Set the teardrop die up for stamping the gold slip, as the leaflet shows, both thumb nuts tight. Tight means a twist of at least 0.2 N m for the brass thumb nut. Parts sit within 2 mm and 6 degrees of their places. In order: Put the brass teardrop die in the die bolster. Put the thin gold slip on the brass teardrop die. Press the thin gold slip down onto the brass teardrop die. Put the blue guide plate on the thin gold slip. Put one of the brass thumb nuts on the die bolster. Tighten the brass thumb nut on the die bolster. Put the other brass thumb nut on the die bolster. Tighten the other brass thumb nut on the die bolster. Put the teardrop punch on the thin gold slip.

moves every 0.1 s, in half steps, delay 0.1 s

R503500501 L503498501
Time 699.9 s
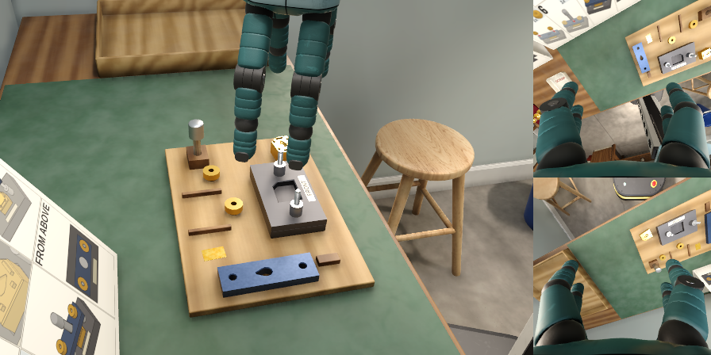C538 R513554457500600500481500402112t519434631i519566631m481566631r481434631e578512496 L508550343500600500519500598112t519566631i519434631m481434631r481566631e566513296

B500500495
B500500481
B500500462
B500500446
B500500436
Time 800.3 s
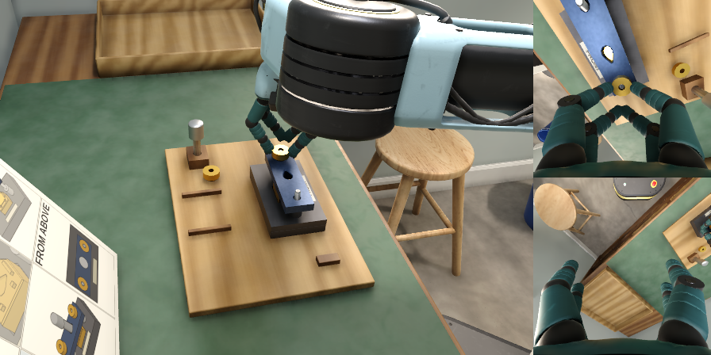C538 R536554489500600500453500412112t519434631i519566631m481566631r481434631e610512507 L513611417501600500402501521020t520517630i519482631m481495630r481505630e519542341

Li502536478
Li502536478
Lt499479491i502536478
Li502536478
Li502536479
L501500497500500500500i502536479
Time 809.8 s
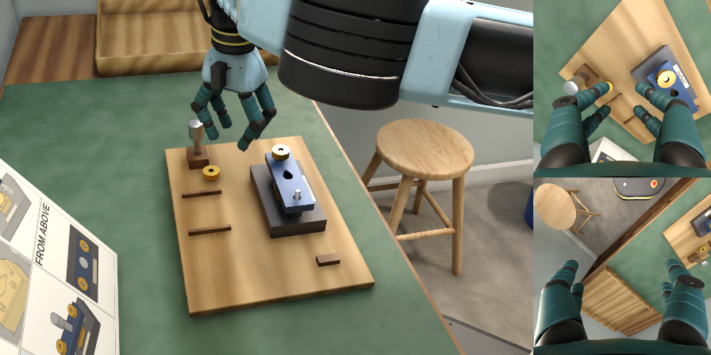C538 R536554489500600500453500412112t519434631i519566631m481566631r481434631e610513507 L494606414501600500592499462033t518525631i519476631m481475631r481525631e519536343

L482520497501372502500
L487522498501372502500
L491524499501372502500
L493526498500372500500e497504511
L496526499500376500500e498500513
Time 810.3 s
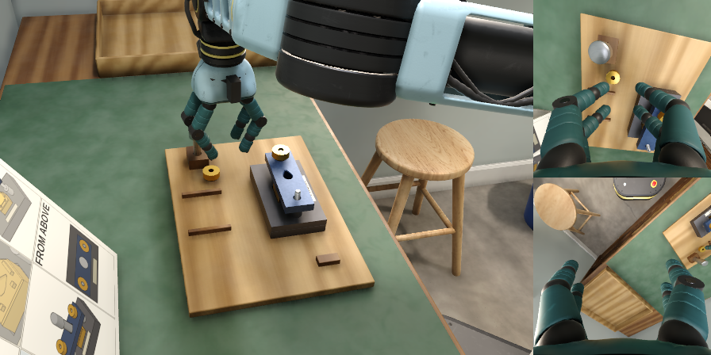C538 R536554489500600500453500412112t519434631i519566631m481566631r481434631e610512507 L491611414500600500588500548033t518525631i519476631m481475631r481525631e519537344

L499524498500386500500
L502522499501400502500
L502524499500426500500
L502528499500452500500
L502522499500474500500
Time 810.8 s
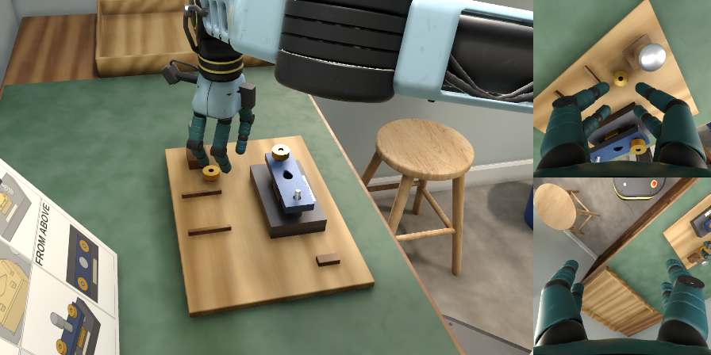C538 R536554489500600500453500412112t519434631i519566631m481566631r481434631e610512507 L490616413500600500535500594033t518525631i519476631m481475631r481525631e519538346

hold
hold
hold
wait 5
L501510497
L501520497
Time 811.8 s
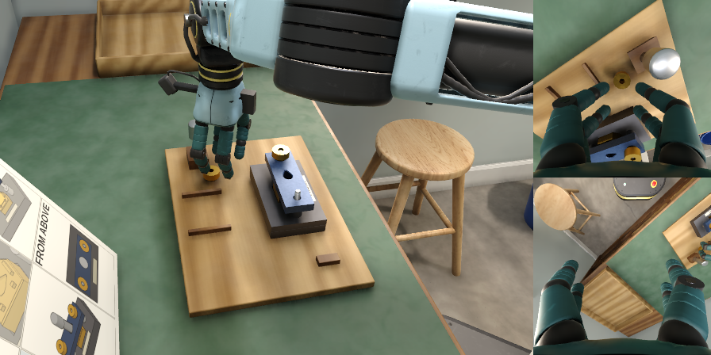C538 R536554489500600500453500412112t519434631i519566631m481566631r481434631e610512507 L490618413500600500528500596033t518525631i519476631m481475631r481525631e518539346

L501528497
L501530497
L502526499
L502520499
hold
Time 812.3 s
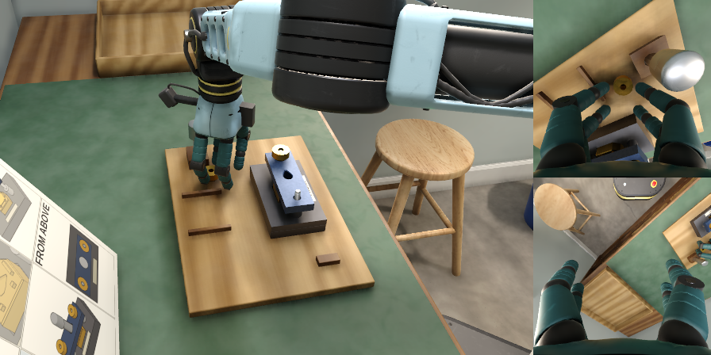C538 R536554489500600500453500412112t519434631i519566631m481566631r481434631e610512507 L490624413500600500528500596033t518525631i519476631m481475631r481525631e518541347

hold
hold
Lt500494500i500505500m500505500r500495500
hold
Lt500494500i500505500r500495500
Lt500494500i500505500m500505500r500495500
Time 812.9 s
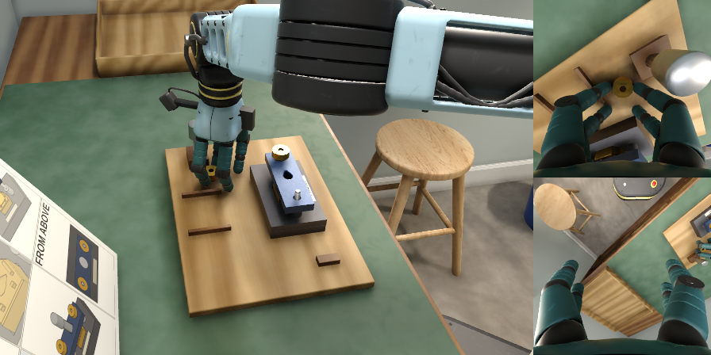C538 R536554489500600500453500412112t519434631i519566631m481566631r481434631e610512507 L490625413500600500528500596026t518521631i519479631m481479631r481521631e518542347

Lt500499500i500501500r500495500
Lt500498499i500502499m500501500r500499500
Lt500494497i500509497m500505498r500495498
Lt500489496i500515495m500511496r500489496
Lt500488495i500519493m500514494r500486494
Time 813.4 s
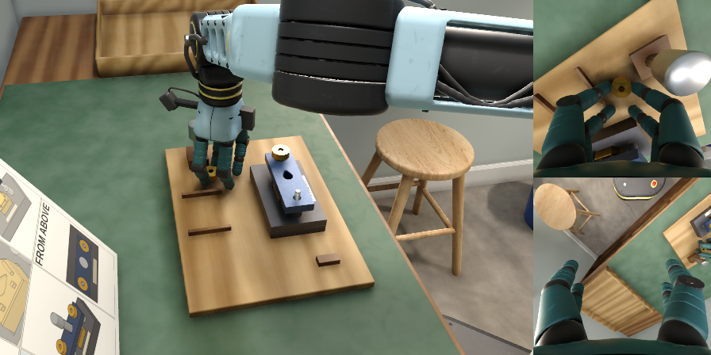C538 R536554489500600500453500412112t519434631i519566631m481566631r481434631e610512507 L490625413500600500528500596023t518518631i519480631m481483631r481516631e518542347

Lt500489496m500510496
Li500519493
Lr500497499
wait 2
L502474499
L502448499
L504414499e507462489
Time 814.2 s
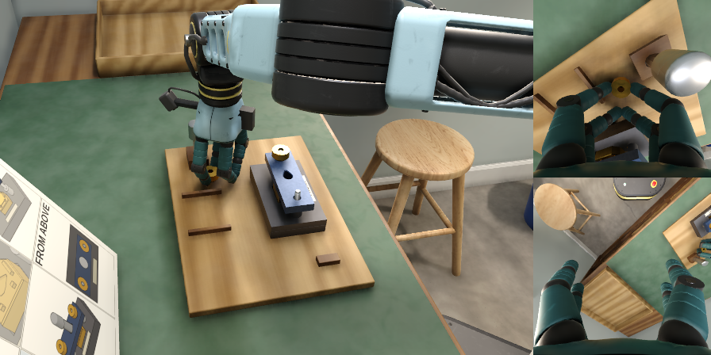C538 R536554489500600500453500412112t519434631i519566631m481566631r481434631e610512507 L490624413500600500528500596021t518517630i519480631m481493627r481506627e518542347

L511394494e511452482
L532394477
L558410458
L582440437
L597468425
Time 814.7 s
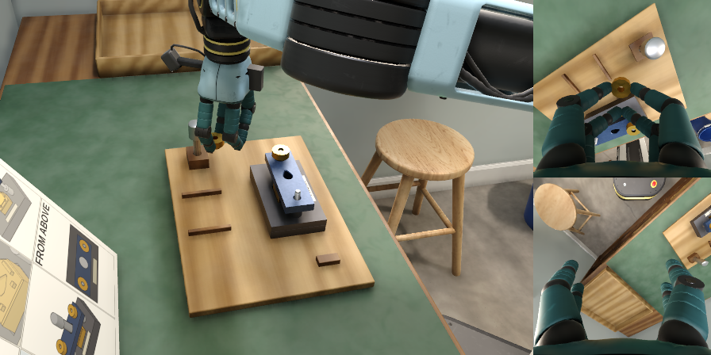C538 R536554489500600500453500412112t519434631i519566631m481566631r481434631e610512507 L493606411500600501528499596021t518517630i519480631m481493627r481506627e520533340

L606488418e535500408
L607498418
L603502423497498497500
L592508433
L568520450
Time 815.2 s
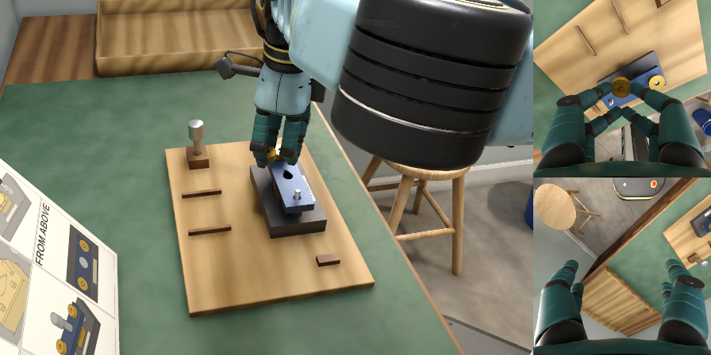C538 R536554489500600500453500412112t519434631i519566631m481566631r481434631e610512507 L513602395499600501528499596021t518517630i519480631m481493627r481506627e528533321

L544530468
L524526484
hold
hold
hold
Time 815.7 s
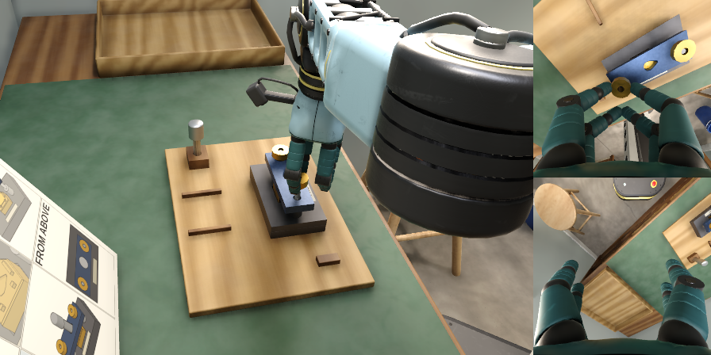C538 R536554489500600500453500412112t519434631i519566631m481566631r481434631e609512507 L522607388500600500527500596021t518517630i519480631m481493627r481506627e531537314

hold
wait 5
L502502499
L502504499
L502508499
L503510501
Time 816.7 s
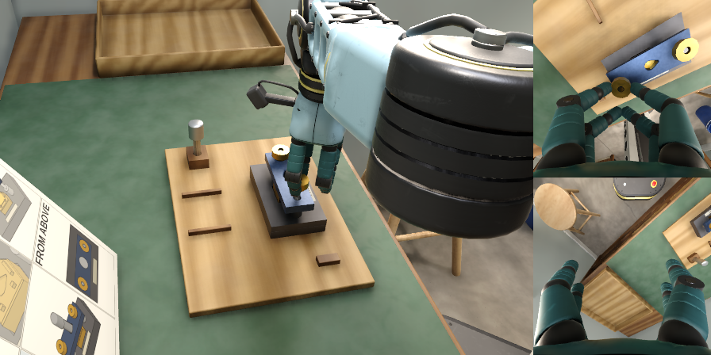C538 R536554489500600500453500412112t519434631i519566631m481566631r481434631e609512507 L522607388501600499527500596021t518517630i519480631m481493627r481506627e531537314

L504510501
L504512499
L504512499
L502512499t500490497i500520492
L502512499
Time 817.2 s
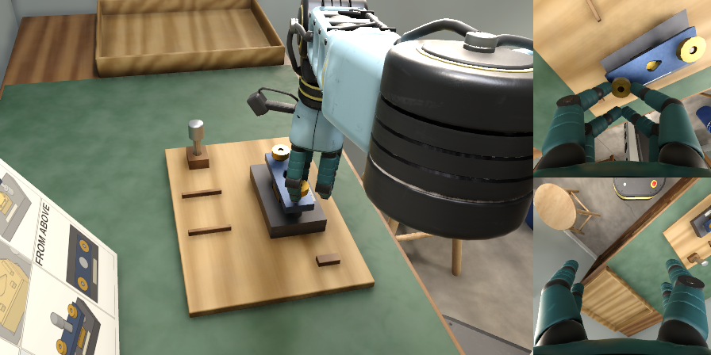C538 R536554489500600500453500412112t519434631i519566631m481566631r481434631e609512507 L522610388501600499527500596021t518517630i519480631m481493627r481506627e531538314

L503508501
L503498501
hold
hold
hold
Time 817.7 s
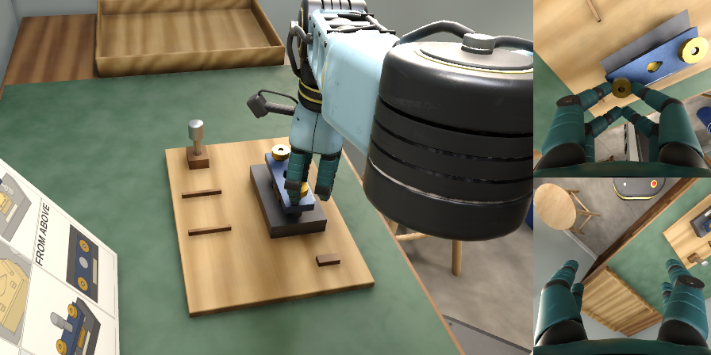C538 R536554489500600500453500412112t519434631i519566631m481566631r481434631e609512507 L522610388500600499527500596021t518517631i519481631m481493627r481506627e531538314

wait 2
Lt500492498i500516495m500503499
Lt500497499i500506498m500501499r500499499
Lt500501500i500499500m500499500r500501500
Lt500503500i500497500m500497500r500503500
Lt500505500i500496500m500495501r500505501
Lt500506500i500494500m500489502r500512502
Lt500504500i500496500m500488503r500513503
Li500500499m500489503r500511503
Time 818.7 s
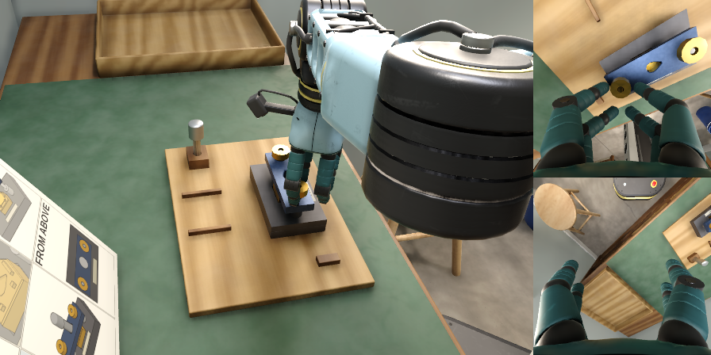C538 R536554489500600500453500412112t519434631i519566631m481566631r481434631e609512507 L522610388501600499527500596033t518524631i519474631m481485628r481515628e531538315

Li500502500m500493502r500507502
L496498501m500496501r500504501
L490498501
L486498503
L484500501t500495500i500505500m500504500r500496500
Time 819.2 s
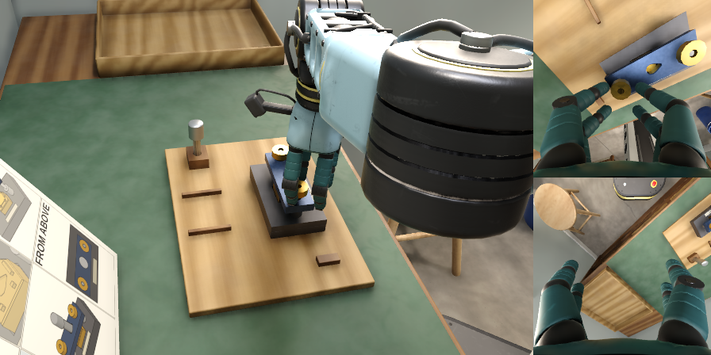C538 R536554489500600500453500412112t519434631i519566631m481566631r481434631e610512507 L521610389501600499527500596033t518525631i519476631m481477631r481523631e530538315

L484500501501498502500
L484498501t500495500i500505500r500496500
L488498502t500495500i500505500m500504500r500496500
Lt500498500i500502500m500501500r500499500
Lt500497499i500506498m500505499r500495499
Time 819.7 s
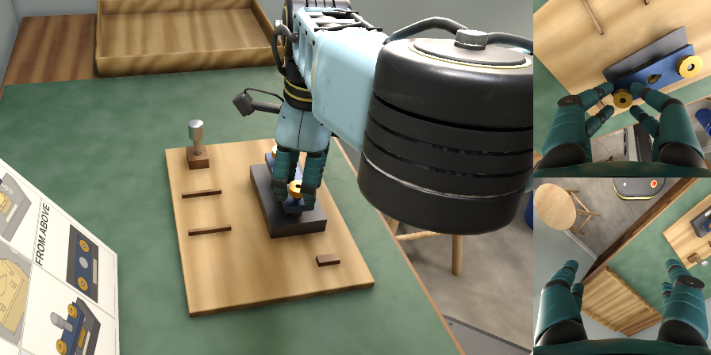C538 R536554489500600500453500412112t519434631i519566631m481566631r481434631e609512507 L517610389500600500526500596020t518518631i519482631m481482631r481518631e530538315

Lt500497500i500504500m500502500r500497500
Lt500496500i500504500m500503500r500496500
Lt500496501i500503501m500503501r500497501
Lt500496501i500504501m500503501r500496501
Lt500495500i500504500m500504500r500496500
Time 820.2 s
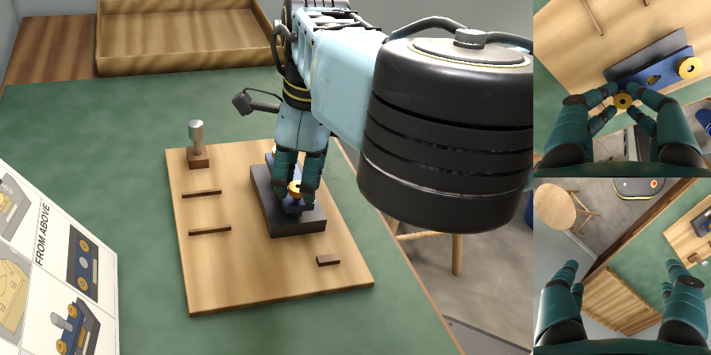C538 R536554489500600500453500412112t519434631i519566631m481566631r481434631e610512507 L517610389500600500526500596010t518513631i519487631m481485631r481514631e530538315

Lt500494500i500505500m500505500r500495500
Lt500494500i500506500m500505500r500495500
Lt500500499i500505500m500504500r500495500
Lt500501499i500504500m500505500r500495500
Lt500496499i500503499m500502499r500497499
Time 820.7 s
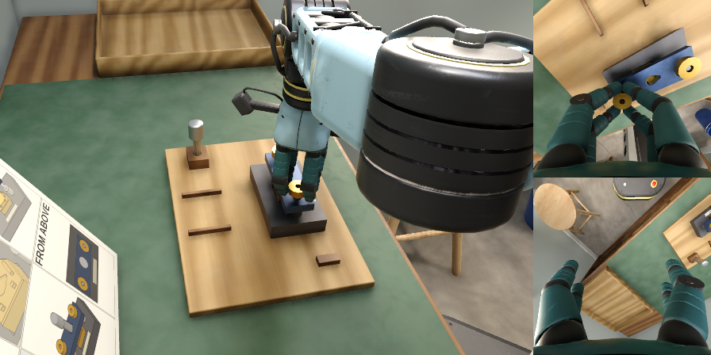C538 R536554489500600500453500412112t519434631i519566631m481566631r481434631e610512507 L517610389500600500526500596000t518509632i519493632m481491631r481509632e530538316

Lt500491498i500508496m500507497r500492496
Lt500489496i500512494m500510495r500488494
Lm500510495
Lt500491496m500510495
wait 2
L502498499500548500500
L502498499500598500500
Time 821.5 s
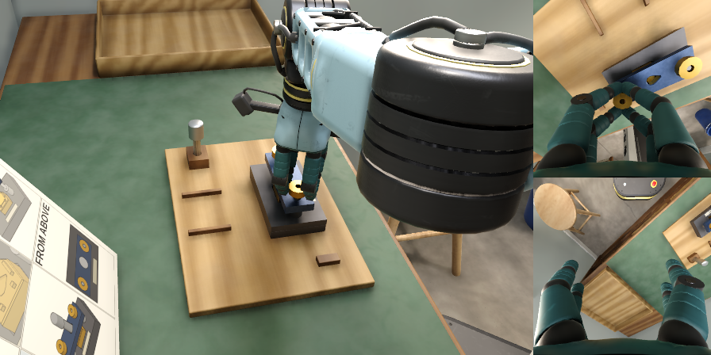C538 R536554489500600500453500412112t519434631i519566631m481566631r481434631e610512507 L517610389500600500527500596000t519506631i519494631m481493630r481506631e530538315

L502498499500638500500e499498503
L502498499500652500500t499490496i500514493m500511495r500488494
L502498499500656500500t499489495i500515492m500512494r500486493
L502498499500656500500t500488494i500517491m500514493r500485492
L502498499500658500500e499498503
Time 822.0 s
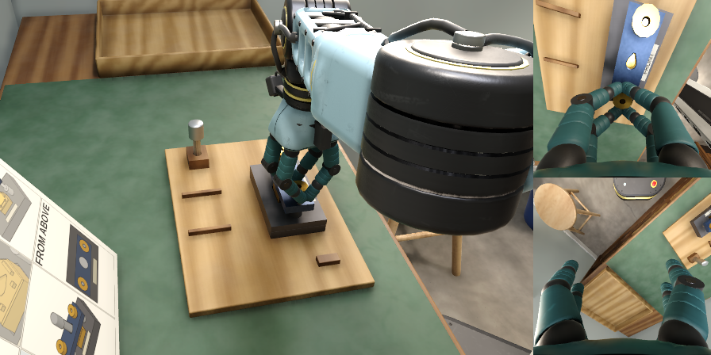C538 R536554489500600500453500412112t519434631i519566631m481566631r481434631e610512507 L517610389500600500593500536000t519505631i519494631m481494630r481506631e530539315

L502498499500658500500
L502498499500658500500
L502498499500658500500
L501498497500656500500e499498504
L501500497498656501500
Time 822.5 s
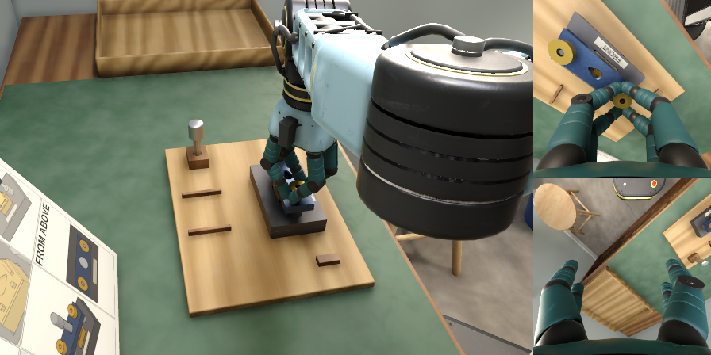C538 R536554489500600500453500412112t519434631i519566631m481566631r481434631e610512507 L517610389500600500575500434000t519505631i519494631m481494630r481506630e530539315

L501498497498658501500
L502498499498658501500
L501498497499658498500e497500505
L501500497499658498500
L501498497500658500500
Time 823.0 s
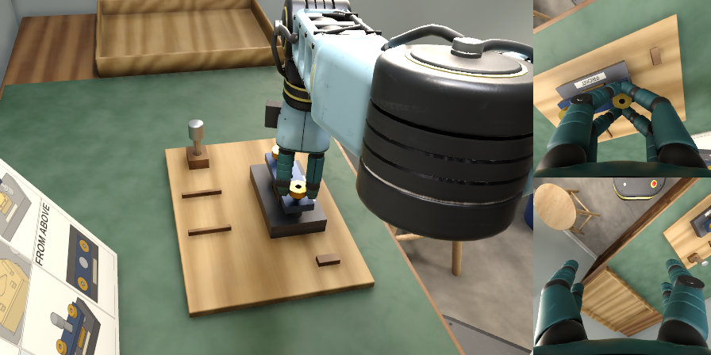C538 R536554489500600500453500412112t519434631i519566631m481566631r481434631e610512507 L517610389500600500476500403000t519505631i519494631m481494630r481506630e530539315

L502498499500658500500e499496503
L501498497500656500500
L501498497500656500500
L501500497500656500500
L501500497501658502500e500498500
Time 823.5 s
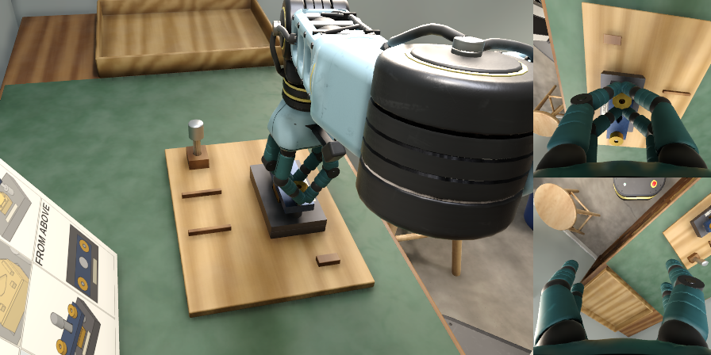C538 R536554489500600500453500412112t519434631i519566631m481566631r481434631e610512507 L517610389501600500403501476000t519505631i519494631m481494630r481506630e530539315

L501498497501658502500
L501498497501658502500t499489495
L501498497500658500500t499494497i500511494m500508496r500491495
L501500497500642500500t499503499i500500498m500499499r500501499e499498503
L499498498500560500500t499509500i500493500m500492501r500508501
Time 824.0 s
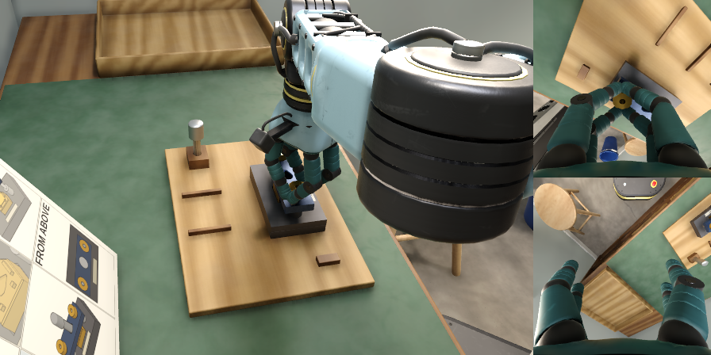C538 R536554489500600500453500412112t519434631i519566631m481566631r481434631e610512507 L517610389500600500434500575000t519505631i519494631m481494630r481506630e530540315

L500498500501466502500t500509500i500492500m500492501r500508501
L500498500501390502500t500507501m500492502r500508501
L502500499500354500500t500503500e499498503
L502500499500344500500m500498500r500501500
L503498501500342500500
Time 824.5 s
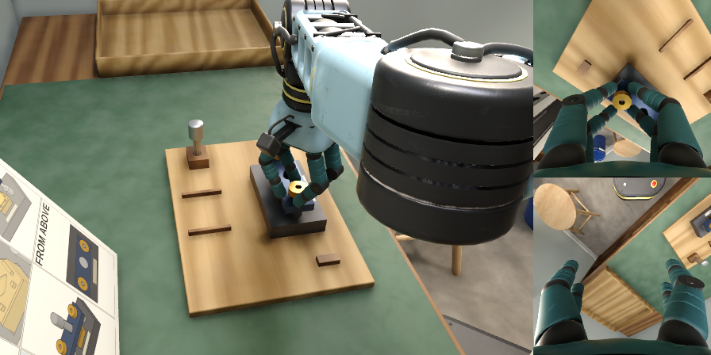C538 R536554489500600500453500412112t519434631i519566631m481566631r481434631e609512507 L517611389500600500412500548013t519515631i519486631m481485631r481516631e530540315

L504498501500342500500
L503498501500342500500t500499500e497496505
L502498499500342500500
L502500499500342500500
L502500499500340500500e499496503
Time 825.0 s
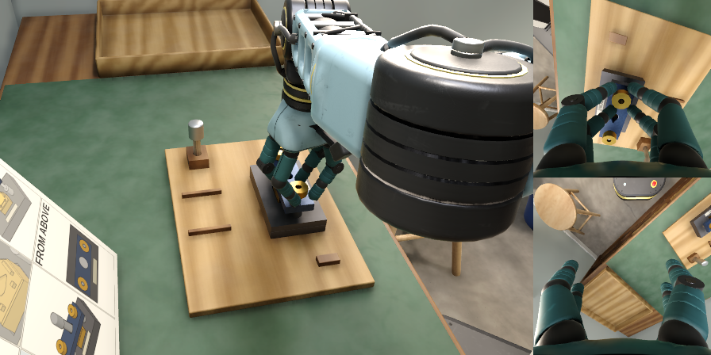C538 R536554489500600500453500412112t519434631i519566631m481566631r481434631e609512507 L517610389500600500417500444013t519514631i519485631m481485631r481515631e530539315

L502500499500340500500
L502498499500340500500
L502498499500342500500e499498503
L502498499500342500500
L502500499500342500500
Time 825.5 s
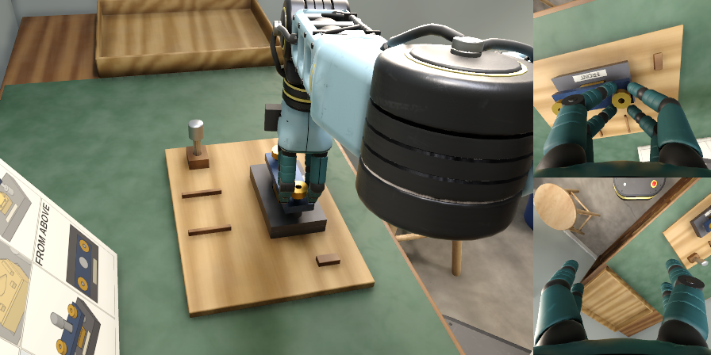C538 R536554489500600500453500412112t519434631i519566631m481566631r481434631e610512507 L517610389500600500513500401013t519514631i519485631m481485631r481515631e530539315

L503500501501342502500e499496503
L502500499501342502500
L503498501501342502500
L502498499500342500500e499498503
L502498499500342500500
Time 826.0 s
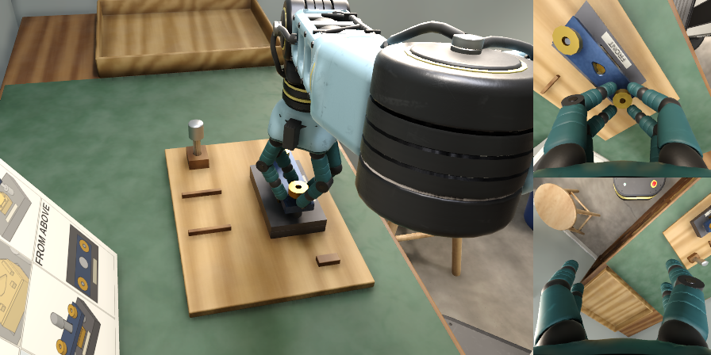C538 R536554489500600500453500412112t519434631i519566631m481566631r481434631e610512507 L517611389500600500594500466013t519514631i519485631m481485631r481515631e530539315

L502498499500340500500
L503498501501340502500e499498503
L503498501501340502500t500496500i500505500m500504500r500495500
L504500499501342502500e499496504
L502498499501350502500t500496500i500505500m500504500r500495500
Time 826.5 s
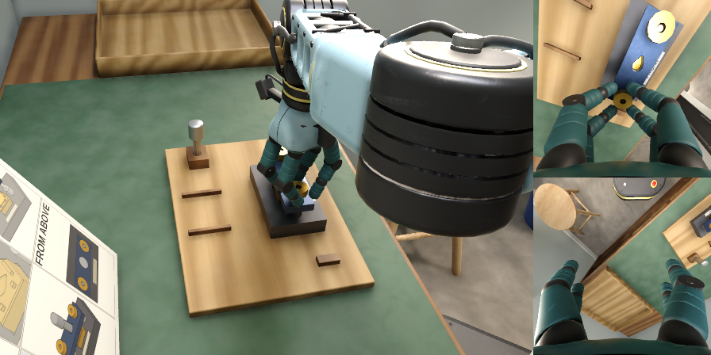C538 R536554489500600500453500412112t519434631i519566631m481566631r481434631e609512507 L517610389500600500573500569009t519512631i519487631m481487631r481513631e530539315

L502498499500390500500t500496500i500505500m500504500r500494500
L502498499500438500500t500496500i500505500m500504500r500495500
Lt500495500i500505500m500504500r500495500
Lm500505500
Lt500498499m500501500r500497499
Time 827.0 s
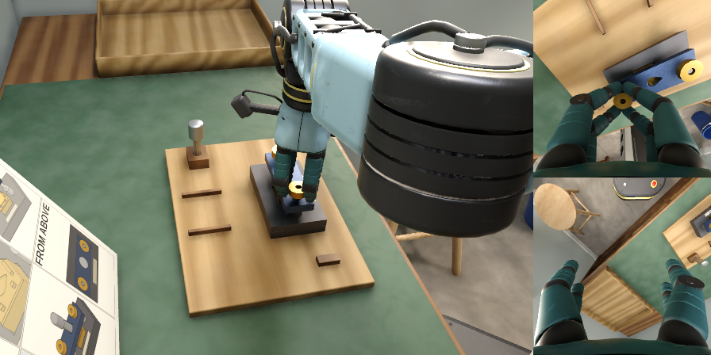C538 R536554489500600500453500412112t519434631i519566631m481566631r481434631e610512507 L517610389500600500522500598000t519507632i519493632m481492631r481507632e530539315

Lt500494497i500510496m500508497r500490496
L502500499500526500500t500490495i500516492m500514493r500484492
L502500499500572500500t500488494i500518490m500517491r500481490e499496503
L502500499500618500500i500517491
L502498499500646500500m500515492
L502498499500656500500e499498503
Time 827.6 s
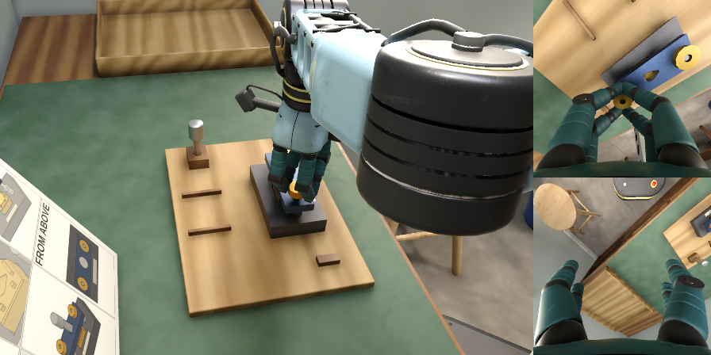C538 R536554489500600500453500412112t519434631i519566631m481566631r481434631e609512507 L517611389500600500550500587000t519503630i519497630m481494630r481506632e530538315

L502498499500658500500
L502500499500658500500
L502500499500658500500e497500505
L502500499500658500500
L501498497500658500500t499492497
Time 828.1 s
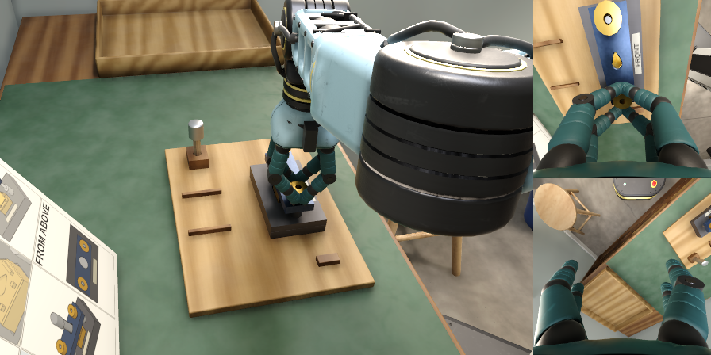C538 R536554489500600500453500412112t519434631i519566631m481566631r481434631e610512507 L517611389500600500600500497000t519503629i519496631m481494630r481505631e530539316

L501498497500658500500e500500500
L501500497500658500500
L501500497499658498500
L501500497499658498500e499498503
L501500497500660500500
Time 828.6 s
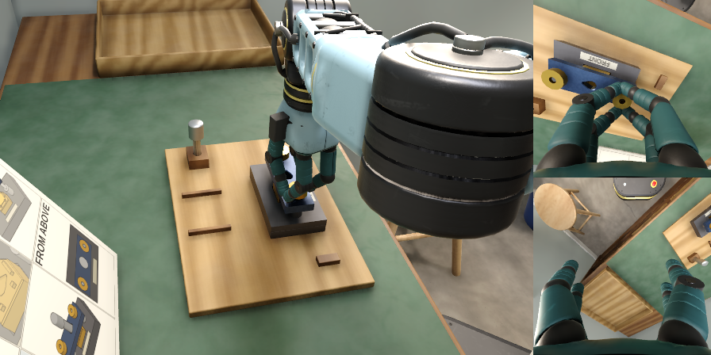C538 R536554489500600500453500412112t519434631i519566631m481566631r481434631e610512507 L517611389500600500543500410000t519502630i519496631m481494630r481505631e530539315

L502500499500660500500
L502500499500658500500i500517491
L502498499498658501500e497498503
L502498499498658501500
L502498499500660500500
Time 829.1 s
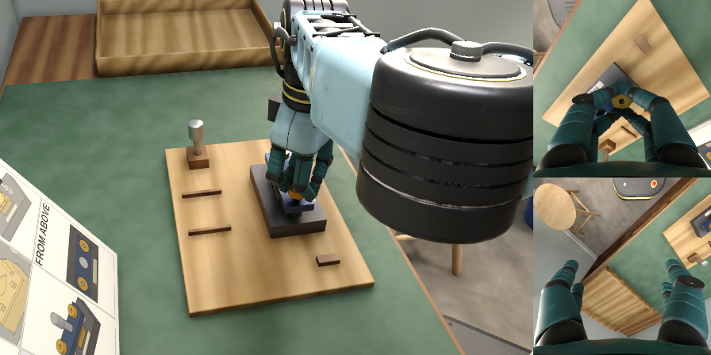C538 R536554489500600500453500412112t519434631i519566631m481566631r481434631e609512507 L517611389500600500439500421000t519502630i519495631m481496630r481503631e530540315

L502500499500658500500e497498505
L502500499500658500500
L501500497500658500500
L501500497500658500500e500498500
L501500497500658500500t500494497i500514493m500511495r500487493
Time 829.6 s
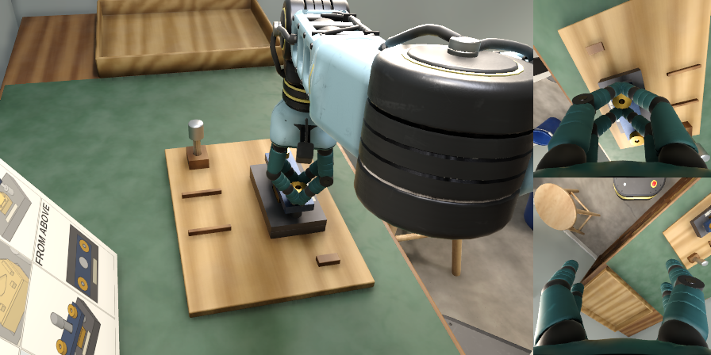C538 R536554489500600500453500412112t519434631i519566631m481566631r481434631e610512507 L517611389500600499402500518000t519502630i519496631m481496629r481503631e530540316

L501498497500658500500t500501499i500505496m500502498r500496497
Lt499509501i500494499m500493501r500507500
L501498497502514499500t499512501i500490500m500489501r500511500
L500498500501424502500t499512502i500488501m500488502r500511501e499496503
L502500499501368502500t500508501i500490501m500489502r500510501
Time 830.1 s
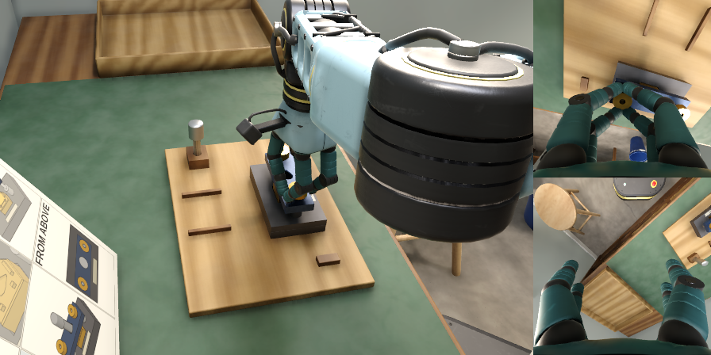C538 R536554489500600500453500412112t519434631i519566631m481566631r481434631e609512507 L517611389500600499450501586002t519510630i519492630m481493630r481508630e530540315

L502500499501348502500t500502500i500496500m500495501r500505500
L502500499500342500500t500499500i500500501m500499500r500501500e499496503
L502498499500342500500t500498500i500502500m500502500r500498500
L502498499500342500500
L503498501500342500500e499496503
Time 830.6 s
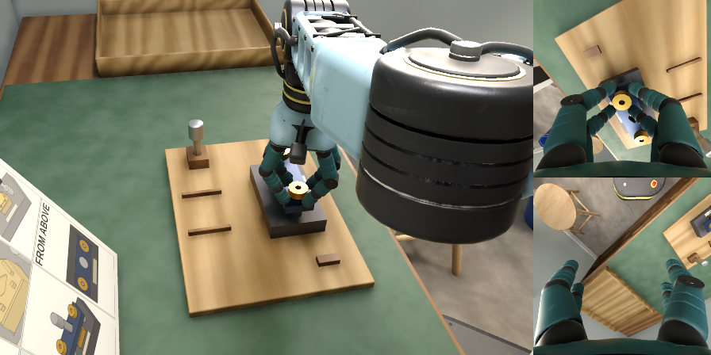C538 R536554489500600500453500412112t519434631i519566631m481566631r481434631e610512507 L517611389500600500400500506015t518515631i519485631m481484631r481516631e530540315

L503498501500340500500
L503498501500340500500
L502500499500342500500e499496503
L502500499500342500500
L502500499501342502500
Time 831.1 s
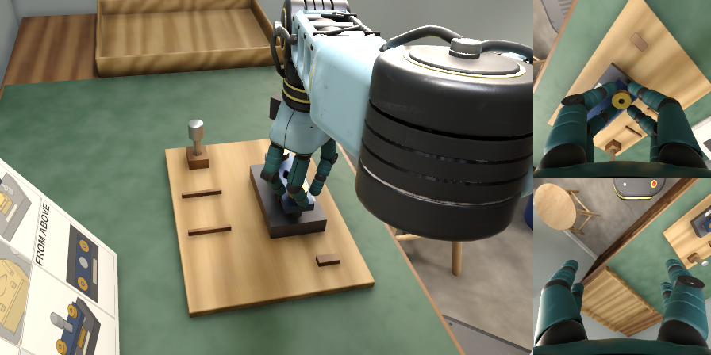C538 R536554489500600500453500412112t519434631i519566631m481566631r481434631e610512507 L517611389500600500450500414014t518515631i519485631m481485631r481515631e530539315

L502498499501342502500
L502498499500342500500e500498500
L502498499500342500500
L503498501500340500500
L503500501500340500500e497496505
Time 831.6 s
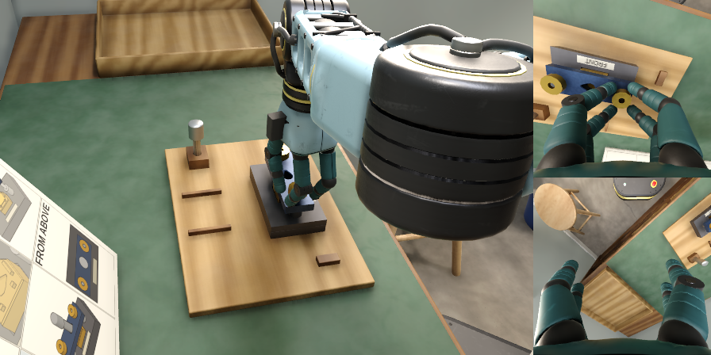C538 R536554489500600500453500412112t519434631i519566631m481566631r481434631e609512507 L517611389500600500554500416013t518515631i519485631m481485631r481515631e530539315

L502500499501342502500
L502500499501342502500
L502498499501342502500e500496500
L502498499501342502500
L502498499500342500500
